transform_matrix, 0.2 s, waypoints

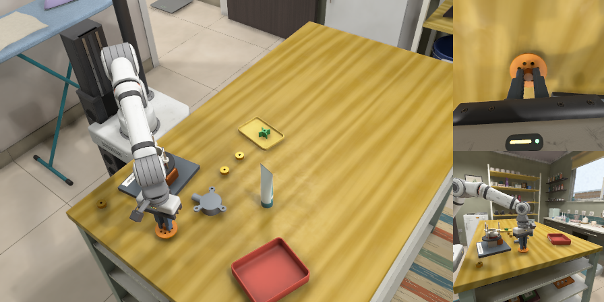R 583 -337 34, 0 -1 -100, -95 -30 0, 14. Camera 1236 -738 1025, -49 52 -70, 77 63 -7
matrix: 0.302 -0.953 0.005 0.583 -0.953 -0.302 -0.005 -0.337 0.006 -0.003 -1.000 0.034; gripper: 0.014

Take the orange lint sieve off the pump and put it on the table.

matrix: 0.293 -0.956 0.004 0.583 -0.956 -0.293 -0.005 -0.337 0.006 -0.003 -1.000 0.026; gripper: 0.000
